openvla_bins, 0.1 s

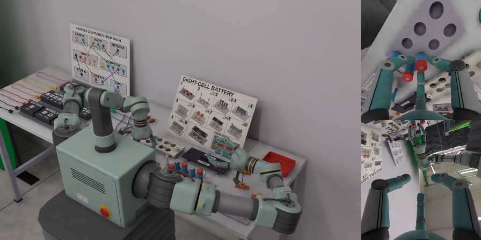R 134 116 1705, -81 -31 50, -43 -27 -86, 51, tips 0 -33 147, 29 16 146, -29 17 147. L -168 143 1981, 2 84 54, -63 -41 66, 36, tips 0 26 146, 22 -13 147, -24 -14 147. Base. Camera 1263, -3 -84 -55

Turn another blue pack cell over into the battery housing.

117 124 135 128 128 128 92 128 128 128 128 128 128 128 128 128 128 127 128 128 128 129 51 128 126 128 126 129 128 130 130 128 128 128 128
